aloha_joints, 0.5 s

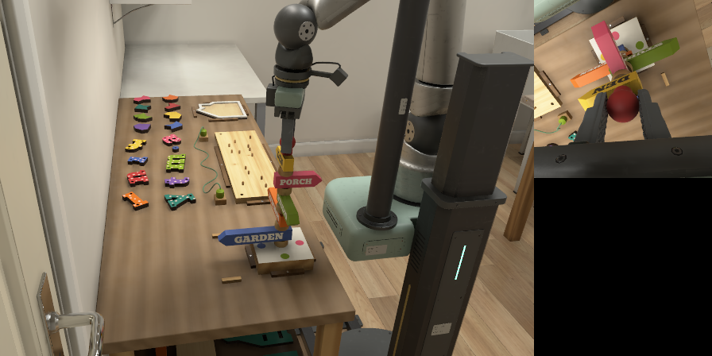R joints -4 3 102 117 -3 63 38, -52 361 275, 0 0 -100, -94 35 0, 30. Torso joints 478. Base. Camera -915 607 679, 86 -21 -48, -21 -98 4
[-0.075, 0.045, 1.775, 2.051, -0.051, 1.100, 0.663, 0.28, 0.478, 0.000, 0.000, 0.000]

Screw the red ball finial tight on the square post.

[-0.005, 0.026, 1.832, 2.049, -0.030, 1.101, 1.686, 0.19, 0.478, 0.000, 0.000, 0.000]
